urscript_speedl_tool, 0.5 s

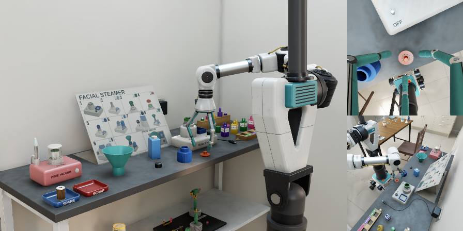R 132 482 1657, 0 100 1, 99 0 -15, 70, tips 0 -41 199, 36 21 199, -36 21 199. Camera 533, 0 21 98, 100 0 0

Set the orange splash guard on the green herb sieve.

speedl(in_tool([0.000, 0.000, 0.013, 0.00, -0.02, 0.00]), a=5)
rq_move(160)
set_thumb([0.000, 0.008, 0.000])
set_index([-0.010, -0.005, 0.000])
set_middle([0.008, -0.004, 0.000])
